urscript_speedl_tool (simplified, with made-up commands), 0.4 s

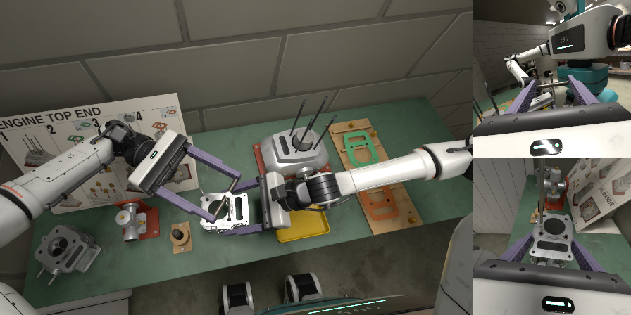R -15 644 154, -79 61 -5, -6 0 100, 98. L -21 436 136, 88 -1 -48, -48 0 -88, 83. Base. Camera 708, 1 90 44, 100 -1 0

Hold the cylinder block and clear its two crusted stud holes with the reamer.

right: speedl(in_tool([0.000, 0.000, 0.000, 0.00, 0.00, 0.00]), a=5)
right: rq_move(80)
left: speedl(in_tool([-0.015, -0.001, 0.000, 0.00, 0.00, 0.00]), a=5)
left: rq_move(94)
set_base([0.000, 0.000, 0.000])
